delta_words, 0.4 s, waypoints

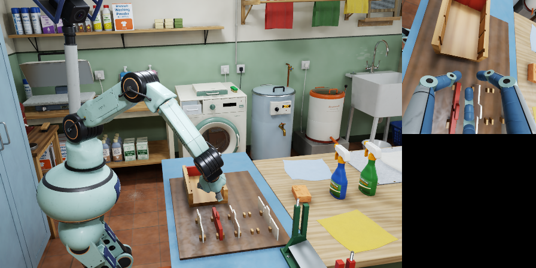R 32 655 1090, 9 78 62, 99 1 -16, 33, tips 0 -25 146, 21 13 147, -21 12 147. Base. Camera 787, -1 36 93, 100 3 0

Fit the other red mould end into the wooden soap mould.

R right 13 down 23 near 69 ccw 17 open 1t500500500i500500500m500500500
